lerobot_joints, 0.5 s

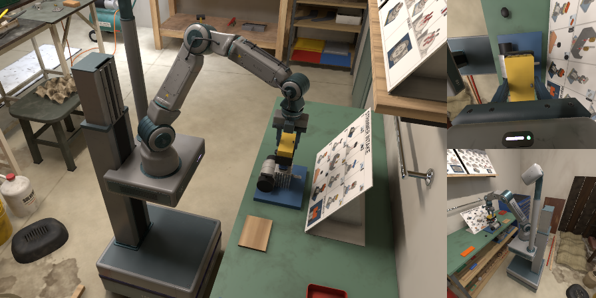R joints -50 27 -61 96 25 72 72, 540 40 203, 0 1 -100, 100 2 0, 50. Torso joints 383. Base. Camera 621 -967 987, -23 74 -63, 96 30 0
{"j1.pos": -49.5, "j2.pos": 27.1, "j3.pos": -61.1, "j4.pos": 96.0, "j5.pos": 25.1, "j6.pos": 72.1, "j7.pos": 71.6, "grip.pos": 45, "t1.pos": 382.9, "forward.pos": 0.0, "left.pos": 0.0, "turn_left.pos": 0.0}

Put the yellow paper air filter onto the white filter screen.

{"j1.pos": -49.2, "j2.pos": 27.4, "j3.pos": -60.7, "j4.pos": 96.6, "j5.pos": 25.4, "j6.pos": 71.3, "j7.pos": 71.3, "grip.pos": 40, "t1.pos": 382.7, "forward.pos": -0.1, "left.pos": 0.1, "turn_left.pos": 0.0}
